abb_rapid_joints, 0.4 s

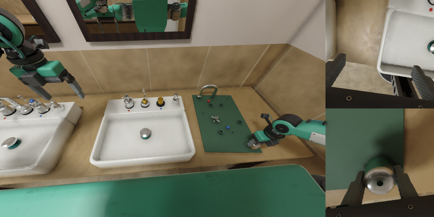R joints 58 101 -90 122 77 -60 24, 323 -536 35, 0 -1 -100, 0 -100 1, 47. L joints 102 68 -77 121 -73 108 -124, 446 332 351, 0 1 -100, 0 -100 -1, 110. Torso joints 643. Base. Camera 129 -6 629, 63 -5 -77, -8 -100 0
T_ROB_R: MoveAbsJ [57.6,100.8,-89.9,121.6,76.8,-60.3,24.3], vmax, fine, tool0;
T_ROB_R: g_MoveTo 47.2;
T_ROB_L: MoveAbsJ [101.9,67.9,-77.1,121.3,-73.3,108.0,-123.5], vmax, fine, tool0;
T_ROB_L: g_MoveTo 110.0;
Set_torso [642.7];
Set_base [0.0,0.0,0.0];

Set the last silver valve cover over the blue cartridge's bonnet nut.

T_ROB_R: MoveAbsJ [58.2,102.1,-88.1,122.6,78.4,-62.4,23.6], vmax, fine, tool0;
T_ROB_R: g_MoveTo 37.4;
Set_base [0.1,0.1,0.0];
